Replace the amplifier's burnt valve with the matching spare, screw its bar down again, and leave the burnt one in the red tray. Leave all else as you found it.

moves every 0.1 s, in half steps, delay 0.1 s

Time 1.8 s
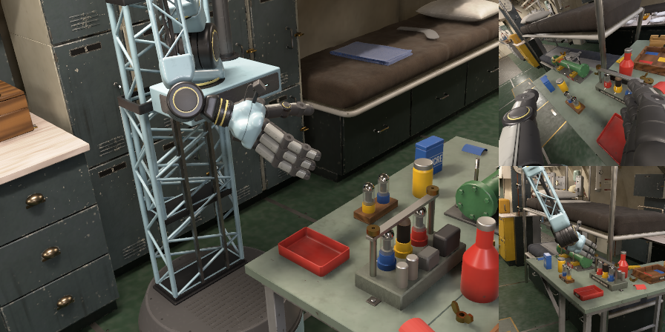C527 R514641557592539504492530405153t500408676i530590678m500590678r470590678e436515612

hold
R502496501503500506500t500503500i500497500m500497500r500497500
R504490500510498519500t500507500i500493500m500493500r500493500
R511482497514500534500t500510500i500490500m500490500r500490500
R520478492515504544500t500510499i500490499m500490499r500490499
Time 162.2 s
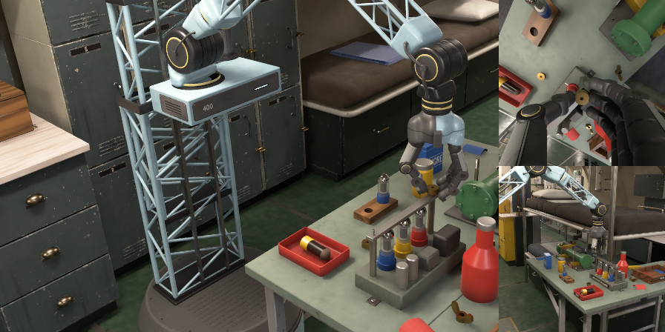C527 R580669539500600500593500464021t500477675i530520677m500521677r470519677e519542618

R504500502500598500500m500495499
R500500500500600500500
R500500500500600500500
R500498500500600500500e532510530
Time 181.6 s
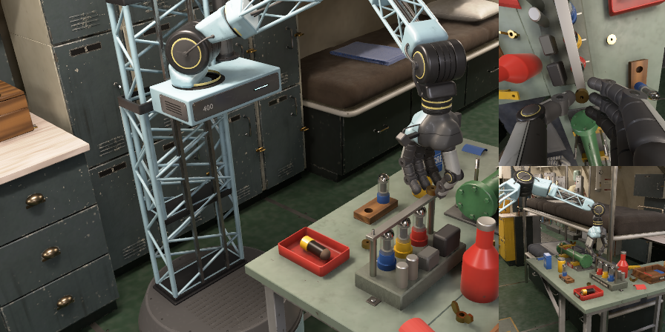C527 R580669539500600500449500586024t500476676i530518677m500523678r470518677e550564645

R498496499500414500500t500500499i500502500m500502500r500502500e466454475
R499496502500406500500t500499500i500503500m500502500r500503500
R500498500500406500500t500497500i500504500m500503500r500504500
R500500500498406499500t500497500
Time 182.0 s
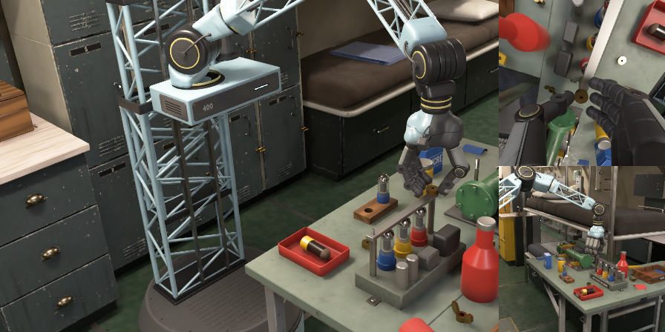C527 R580668539500600500408500539029t500474676i530521677m500525678r470521677e544556640

R498498499498406499500
R499498502500406500500i500503501r500503501
R500498500499404502500r500503501
R500500500498404499500i500503501r500503501
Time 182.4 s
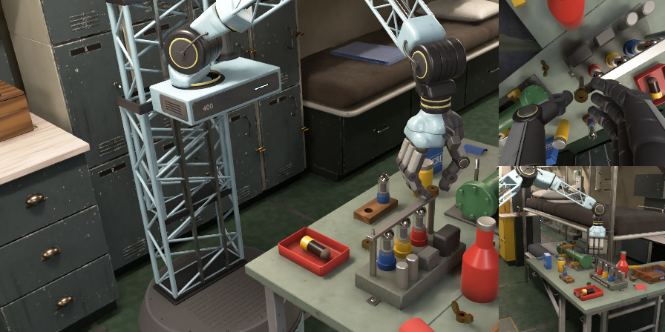C527 R580668539500600500404500473032t500472676i530524678m500527678r470524678e538551635

R498498499498402499500e475480480
R498500499500402500500
R500500500500402500500r500501500
R500502500500404500500
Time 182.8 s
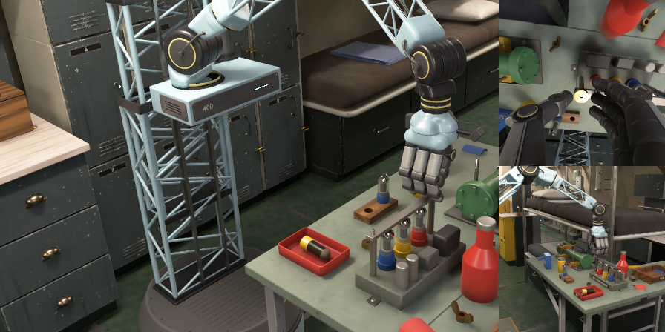C527 R580668539500600500444500417032t500472675i530526678m500527678r470526678e533547631

R497502501500404500500
R500504500500420500500
R500502500500456500500
hold
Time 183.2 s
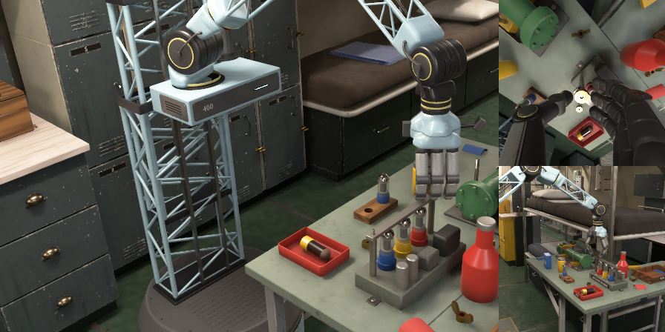C527 R580669539500600500494500400032t500472675i530526678m500527678r470526678e528545627

hold
R503500499i500499500m500498500r500499500
R503498499500504500500t500504500i500495500m500494500r500495500
R503498499500506500500
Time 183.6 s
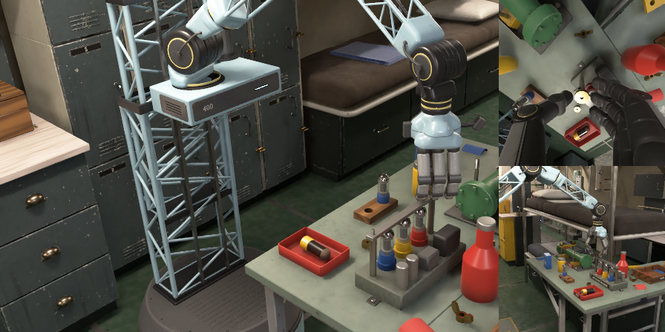C527 R580669539500600500493500400029t500472675i530525678m500525678r470525678e528545627

R500500500500514500500i500496500r500496500
R500500500500544500500i500499500r500499500
R500500500500576500500t500508498i500496499m500495498r500496499e526514523
R501500503501594498500t500514495i500493498m500491497r500493498
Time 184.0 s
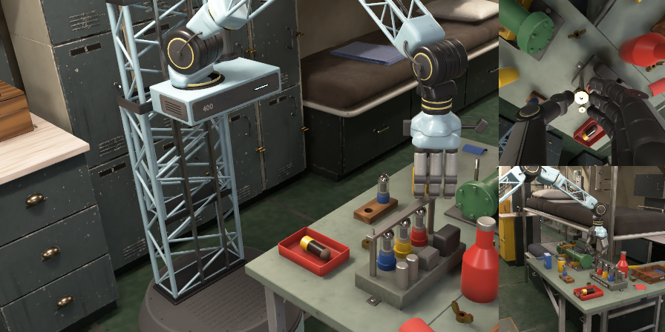C527 R580669539500600500465500406023t500476675i530521678m500522679r470521678e531546629

R500500500500596500500t500515494i500493497r500493497
R496500498500588500500t500512495i500494498m500488496r500495498
R496500498500554500500t500509498i500498500r500498500
R496500498500522500500t500506499i500500501m500489497r500500501
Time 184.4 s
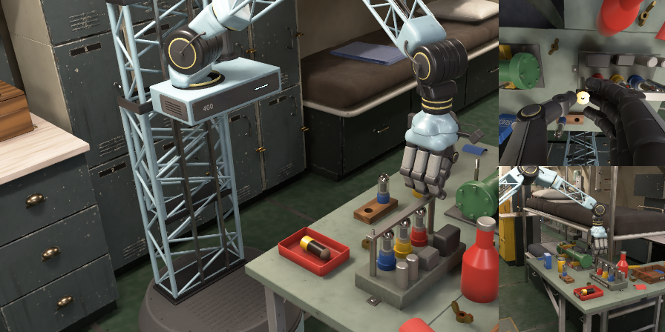C527 R581669539500600500421500439020t500479674i530513675m500522678r470514675e535549632

Ri500502501m500490497r500501501
Rt500505499i500502501m500493498r500502501
R499502497500498500500t500503499m500496499
R499500497t500501500i500499500m500499500r500500499
R499500497500498500500t500500499m500501500r500499500
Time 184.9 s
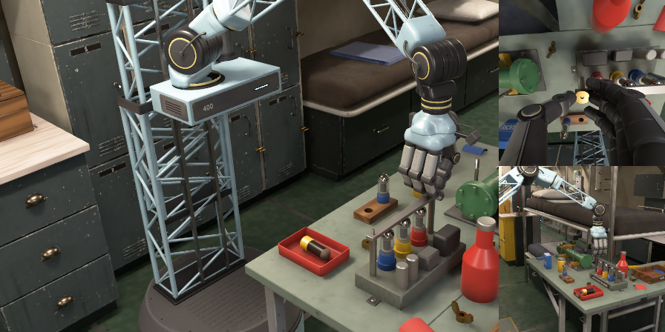C527 R580669539500600500419500442021t500478675i530515677m500522679r470516677e535549633

Rt500500499i500500499r500500499
R500496500t500499500i500501500m500501500r500501500
R500480500i500502500m500501500r500502500
R497462501500496500500t500497500i500504500m500504500r500504500
R493452501500484500500t500495500i500510501m500505500r500509501
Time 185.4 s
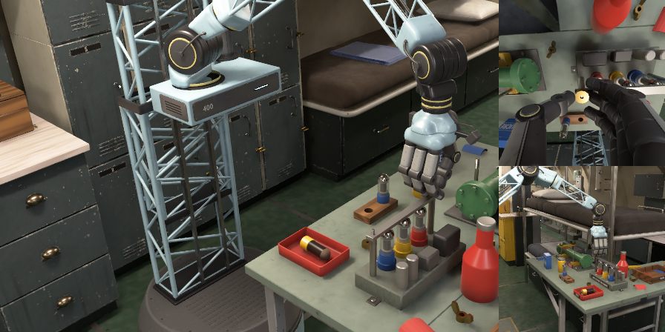C527 R580666538500600500419500441025t500476675i530516676m500523679r470516676e534547633

R487454502500466500500i500510501r500509501
R483464502500448500500m500502499r500507501e474470502
R478474504500434500500i500504500r500504501
R476484503500428500500t500499501i500502501
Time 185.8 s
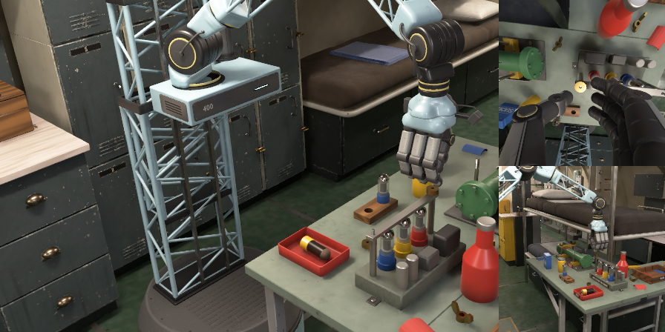C527 R578658539500600500438500421033t500471675i530525677m500528678r470525677e529541634

R474490502499426502500
R473496504499424502500
R475500505500424500500
R473502504500424500500
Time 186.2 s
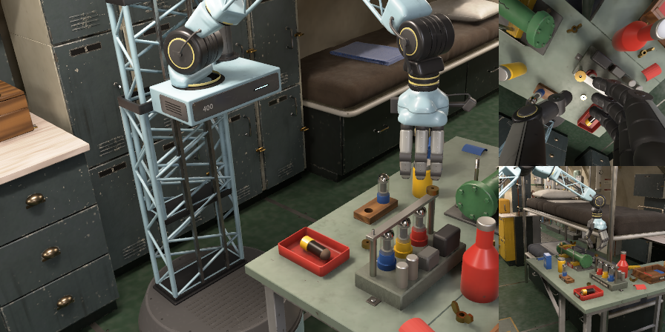C527 R573656540500600500487500401034t500470676i530527678m500528678r470527678e522535631

R474504502500426500500
R475508505500426500500
R475510505500424500500
R473512504500424500500e473488483
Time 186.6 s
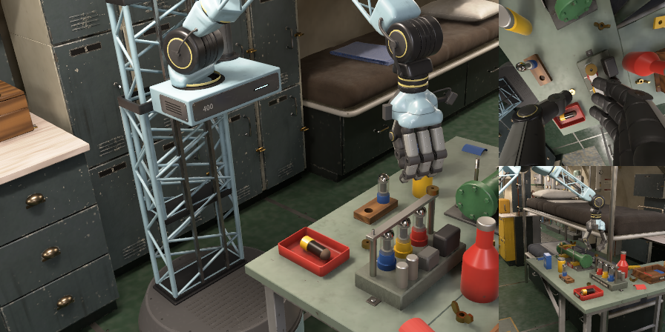C527 R568657541500600500533500406034t500470676i530527678m500528678r470527678e516532628

R474512502500426500500
R476518503500426500500
R476518503500424500500
R473520504500424500500
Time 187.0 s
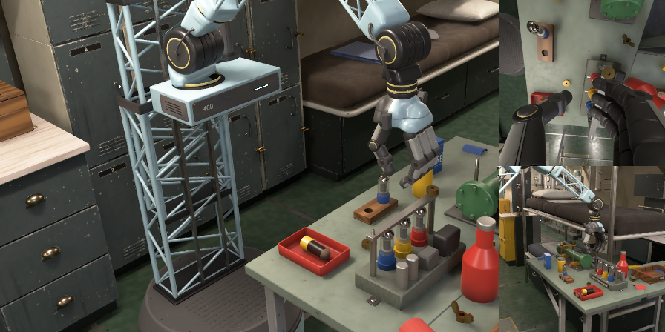C527 R562661541500600500581500441034t500470676i530527678m500528678r470527678e508529623

R473520504500426500500
R473526504499426502500
R474528502499426502500
R476532503500424500500
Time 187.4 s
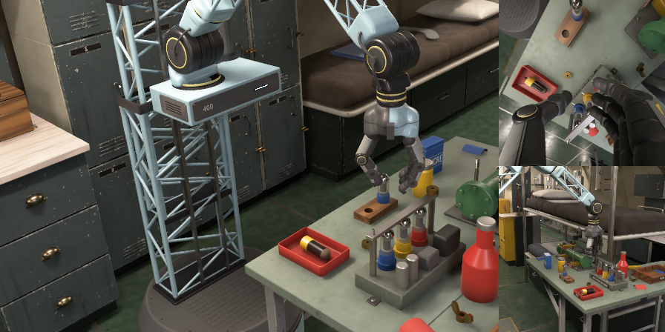C527 R557665542500600500600500491034t500470676i530527678m500528678r470527678e502528618

R476534503500424500500
R473540504500426500500
R475546505500426500500
R476554503500424500500
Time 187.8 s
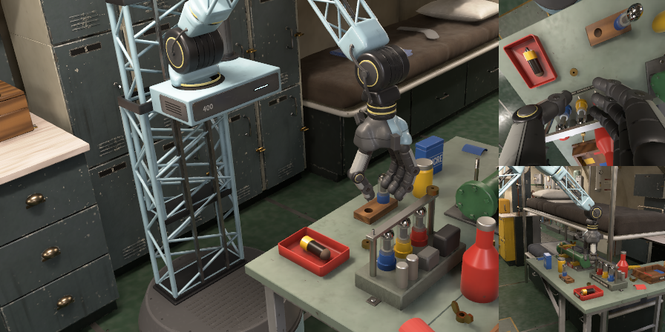C527 R552673543500600500590500543034t500470676i530527678m500528678r470527678e496530612

R476564503500426500500e482522461
R478580504500434500500e491532457
R480588503500446500500e497540453
R487580502500466500500e504538462
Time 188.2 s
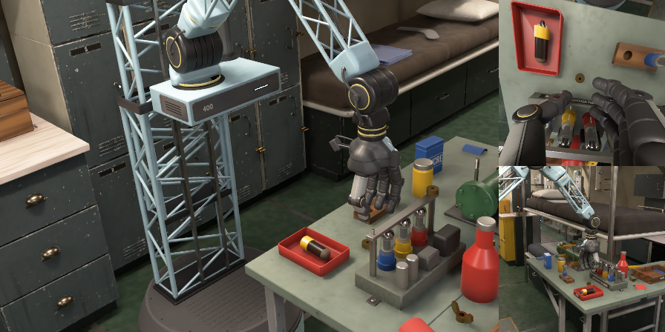C527 R547687544499600500558500581034t500470676i530527678m500528678r470527678e494536603

R494558499498486499500
R499528502
R500508500
R500500500500500500500
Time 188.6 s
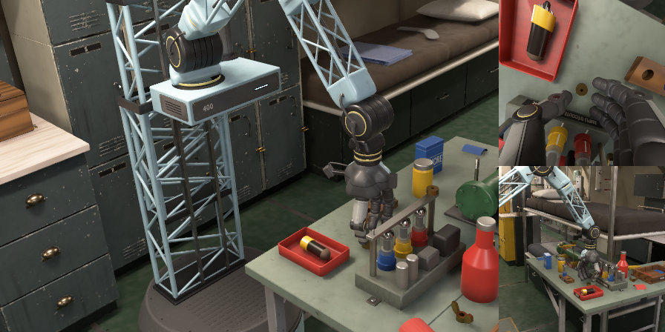C527 R546698544500600500549500587034t500470676i530527678m500528678r470527678e495540599

hold
R500502500
R497512501
R496524503
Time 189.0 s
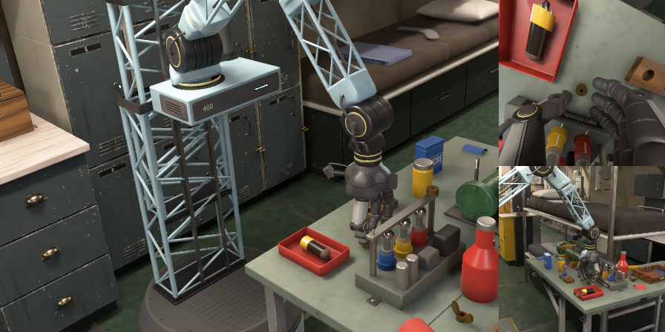C527 R546698544500600500549500587034t500470676i530527678m500528678r470527678e495540599

R496530503
R499524502
R497520501
R500516500
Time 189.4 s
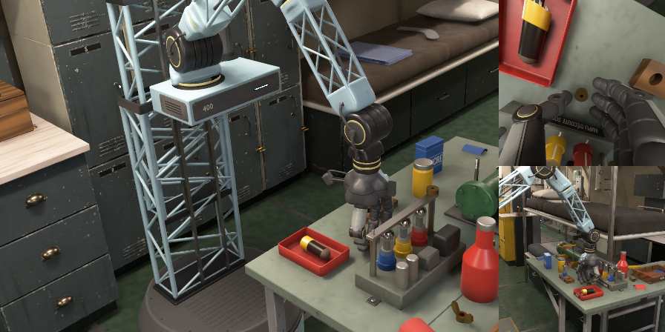C527 R546703544500600500549500587034t500470676i530527678m500528678r470527678e497543597

R500510500
hold
hold
Rt500503500i500498500m500499500r500499500
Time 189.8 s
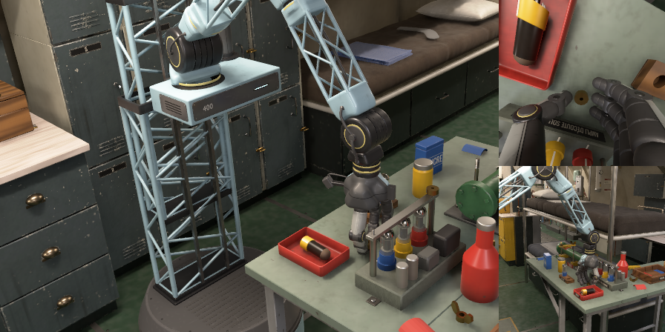C527 R545705544499600500549500587034t500470676i530527678m500528678r470527678e497544597

Rt500506500i500495500m500496500r500496500
hold
R500504500t500505500i500495500m500496500r500496500
Rm500496500r500497500
Rt500503499m500499500r500499500
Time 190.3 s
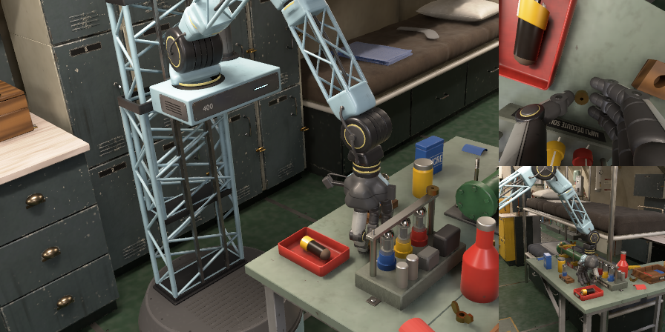C527 R545705544499600500549501587025t500475676i530522678m500524678r470522678e497544597

Rt500507498i500497499m500498500r500498500
Rm500498499
hold
R500500500m500497500r500499500
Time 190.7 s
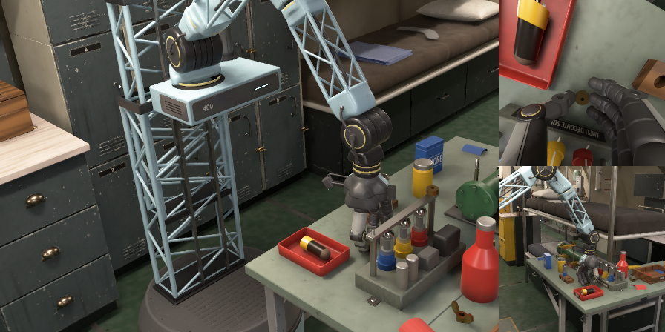C527 R545705544499600500549501587022t500478675i530519677m500523678r470520678e497544597

R502498501i500499500
R502496501m500496499
R500492500
R500484500r500499500
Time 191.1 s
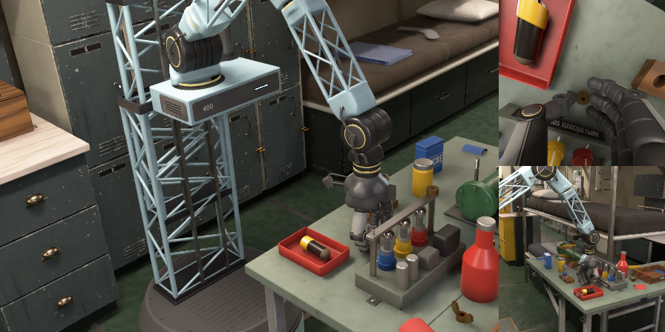C527 R546704544500600500549500587022t500479675i530518677m500524678r470520678e497544597

R500472500t500503500m500496499
R499454497t500502500
R499436493500498500500m500497499
R500414479500494500500t500501499i500501500r500501500
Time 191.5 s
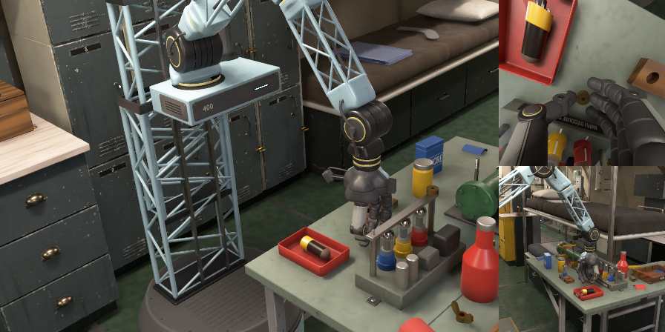C527 R546697544500600500549500587022t500478676i530518677m500524678r470519678e494539600

R502402467500490500500
R502400449500488500500
R502408440502486501500t500501500m500498499r500501500e474486502
R503416429502482501500t500502500m500496499e480498491
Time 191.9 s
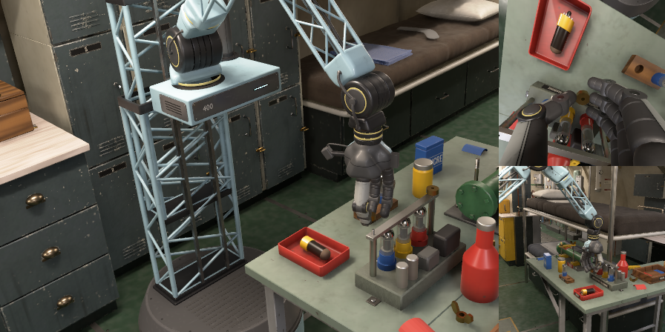C527 R546678536500600499543501590023t500478675i530519677m500524678r470520678e487533602

R505424421500480500500t500504499i500499500m500495499r500499500e483508482
R506432412500478500500e485520472
R505444410500478500500
R506464412500478500500t500502499m500496499
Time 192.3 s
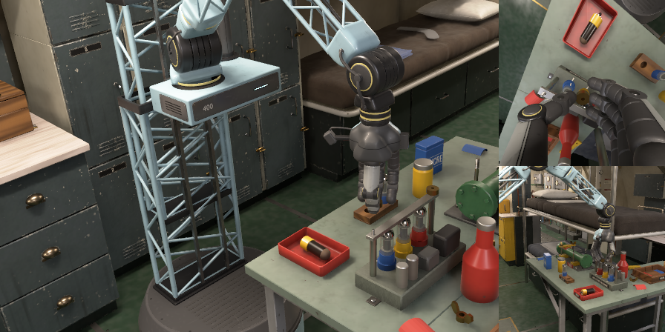C527 R547663520500600500529500596022t500478676i530518677m500523678r470519678e484536597

R504484423500480500500m500497499r500501500
R503506447498486499500t500501500i500501500
R502518470498492499500
R501516489t500501500
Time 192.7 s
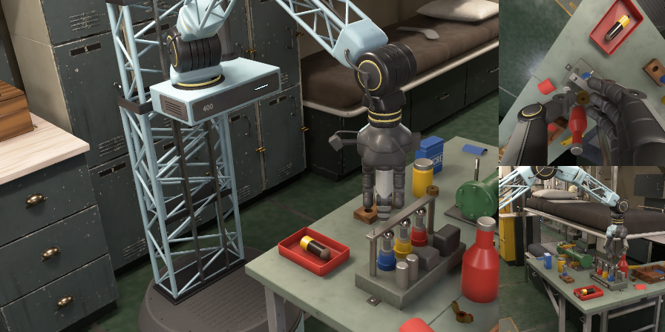C527 R548661506500600500517500599022t500478676i530518677m500523678r470520678e485544590

hold
Rm500498499
hold
R497500501
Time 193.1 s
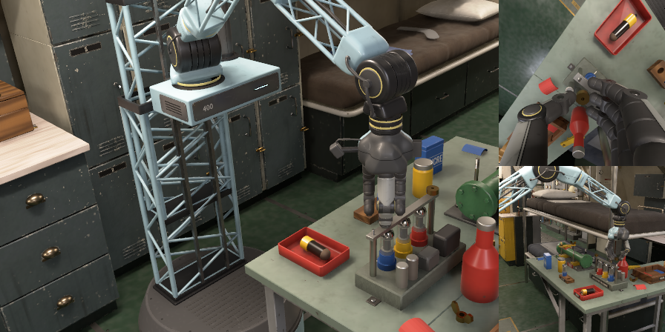C527 R548662505500600500516500599023t500478676i530519677m500523678r470520678e485545589

R485504499500496500500m500497499
R472508497500492500500
R466512496500492500500m500496499
R471516496500492500500
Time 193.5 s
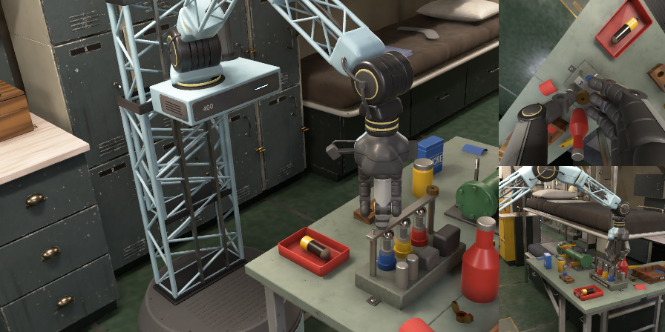C527 R545663505500600500513500599023t500478676i530519677m500523678r470520678e483544589

R484512496500484500500
R496508500500476500500
R500506500500468500500
R500506500500462500500
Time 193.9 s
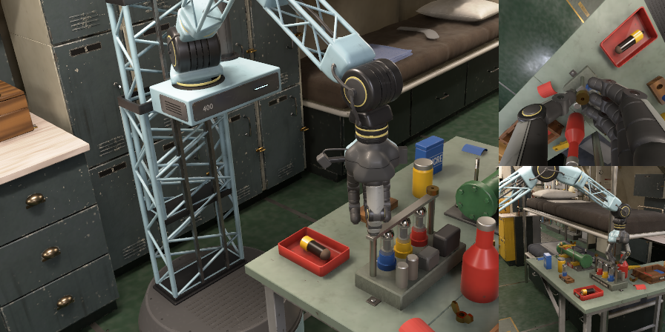C527 R541666504500600500500500600022t500477676i530519677m500523678r470520678e480545587

R501506498500458500500
R502506501500456500500m500497499
R502508501500458500500
R500508500500466500500
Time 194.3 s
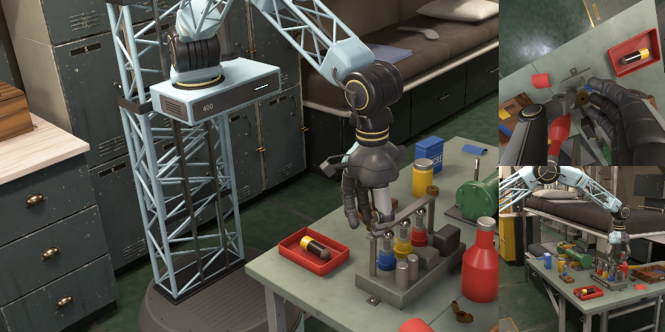C527 R542667504500600500470500595022t500477676i530519677m500523678r470520678e477547585

R500508500500498500500
R498506499500532500500
R499504502500562500500m500498500
R499502502500576500500
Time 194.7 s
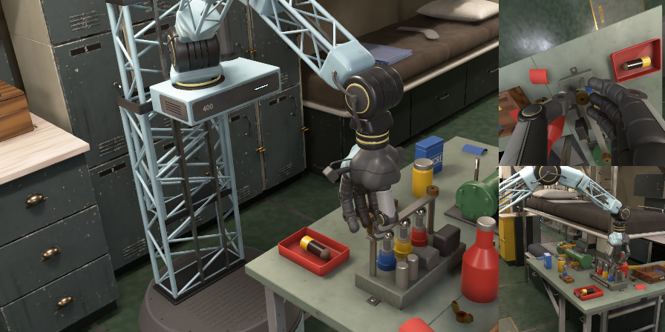C527 R542668504500600500475500597022t500477676i530519677m500522678r470520678e478547586

R499502502500582500500
R498500504500576500500
R497500501500548500500
R499500502500518500500
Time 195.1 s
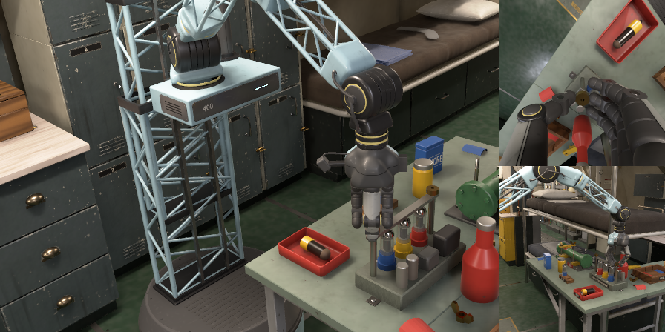C527 R541668504500600500529500596023t500477676i530519677m500523678r470520678e483545588

hold
hold
R502500501500538500500e521498511
R505502503500578500500
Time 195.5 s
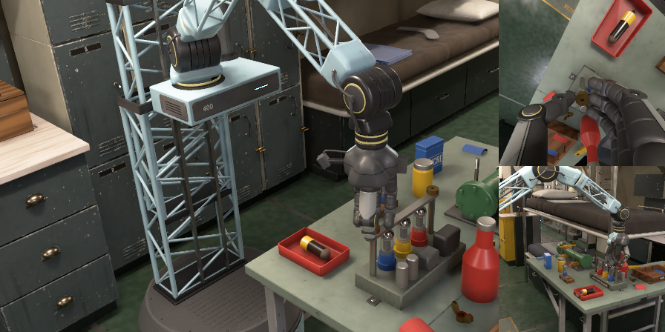C527 R541668504500600500533500594023t500477676i530519677m500523678r470520678e484545589

R508502502500598500500
R506502501500600500500
R502500501501600498500t500504499
R503498504500600500500
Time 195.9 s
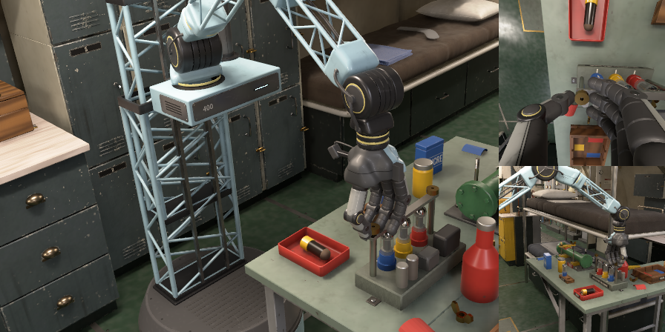C527 R542669504500600500581500559023t500476676i530519677m500522678r470520678e490545592

R501498503500600500500m500499500
R502500501500600500500
R502500501501600498500
R502498501501598498500t500503499
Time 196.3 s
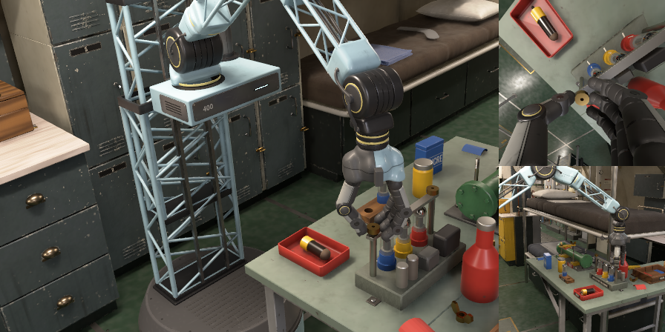C527 R542669504500600500599500483023t500477676i530519677m500522678r470520678e498545597

R502498501500598500500e542506522
R502500501502600501500t500502499
R504500500502600501500
R503500499500600500500
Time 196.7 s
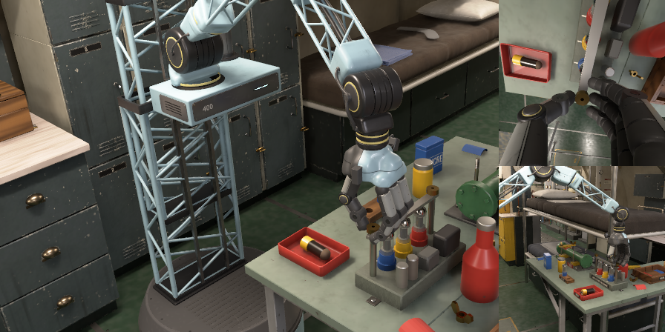C527 R542669505500600500564500423023t500477676i530519677m500523678r470520678e505546601

R500500500500598500500
R502500501500600500500t500504499m500498499
R500500500500600500500
R498500499500598500500t500504499i500499500m500497499r500499500
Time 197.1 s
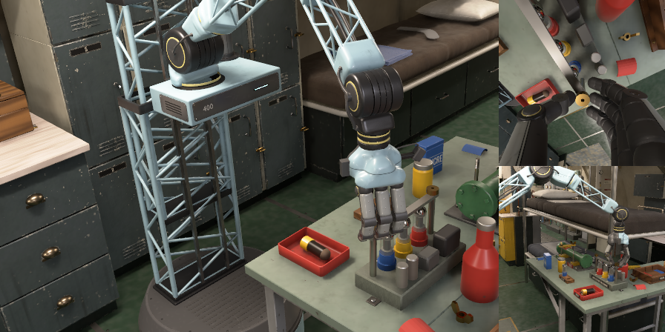C527 R543669504500600500498500400023t500477676i530519677m500523678r470520678e512548604

R497500501500596500500
R497500501500596500500t500502499
R499500502500596500500i500501500m500497499r500501500e536520517
R500500500501596498500t500501500
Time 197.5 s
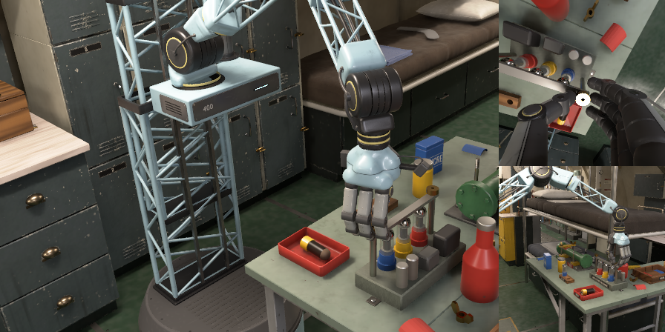C527 R542669504500600500442500418023t500478676i530518677m500524678r470519678e516550606

R502500501502596501500
R500500500502596501500m500496499
R500500500500594500500t500502499i500499500
R500500500500594500500
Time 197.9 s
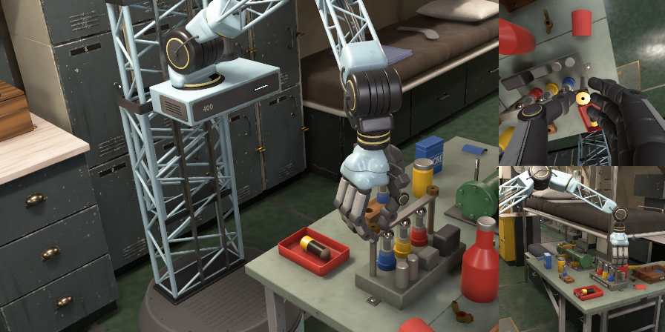C527 R542669504500600500404500474023t500478676i530519677m500524678r470520678e523555609

R499500502500596500500m500497499e533524515
R502502501500596500500m500496499
R501500503500594500500r500499500
R500500500500592500500t500503499m500495499
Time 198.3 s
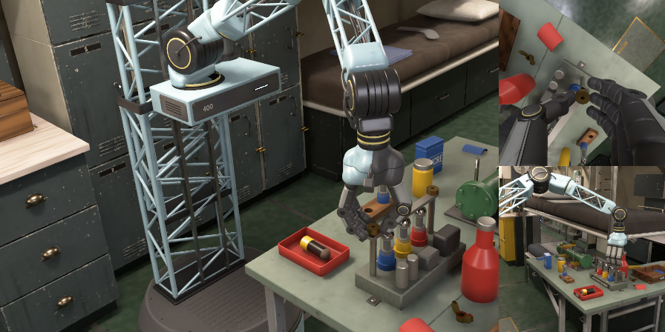C527 R542669504500600500408500540023t500478676i530518677m500524678r470521678e529559612

R498500499502592501500t500504499
R498500499502592501500r500499500e523528508
R496502500500592500500t500504499m500497499
R496502500500566500500t500503499m500498499
